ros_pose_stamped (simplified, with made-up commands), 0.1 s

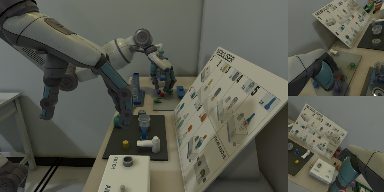R 640 -267 1028, 0 0 -100, 100 0 0, 119, tips 21 -14 152, 30 130 154, 6 130 155. L 776 352 860, 0 0 -100, -86 50 0, 28, tips 21 -34 153, 30 -83 155, 6 -83 154. Base. Camera 774 -576 1187, -8 92 -38, 100 8 -2
right_pose: {position: {x: 0.6401, y: -0.2666, z: 1.0278}, orientation: {x: 0.707, y: 0.707, z: 0.000, w: 0.000}}
right_gripper: {position: 0.1190}
right_thumb: {thumb_x: 0.0213, thumb_y: -0.0135, thumb_z: 0.1519}
right_index: {index_x: 0.0300, index_y: 0.1296, index_z: 0.1536}
right_middle: {middle_x: 0.0057, middle_y: 0.1302, middle_z: 0.1545}
left_pose: {position: {x: 0.7759, y: 0.3524, z: 0.8596}, orientation: {x: -0.497, y: 0.867, z: -0.001, w: 0.002}}
left_gripper: {position: 0.0280}
left_thumb: {thumb_x: 0.0208, thumb_y: -0.0342, thumb_z: 0.1528}
left_index: {index_x: 0.0297, index_y: -0.0825, index_z: 0.1548}
left_middle: {middle_x: 0.0057, middle_y: -0.0827, middle_z: 0.1542}
base: {forward: 0.0000, left: 0.0000, turn_left: 0.000}

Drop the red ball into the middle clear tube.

right_pose: {position: {x: 0.6402, y: -0.2665, z: 1.0278}, orientation: {x: 0.707, y: 0.707, z: 0.000, w: 0.000}}
left_pose: {position: {x: 0.7759, y: 0.3524, z: 0.8396}, orientation: {x: -0.498, y: 0.867, z: -0.001, w: 0.002}}
left_gripper: {position: 0.0266}
left_thumb: {thumb_x: 0.0218, thumb_y: -0.0352, thumb_z: 0.1538}
left_index: {index_x: 0.0297, index_y: -0.0805, index_z: 0.1548}
left_middle: {middle_x: 0.0057, middle_y: -0.0817, middle_z: 0.1552}
base: {forward: 0.0000, left: -0.0001, turn_left: 0.000}
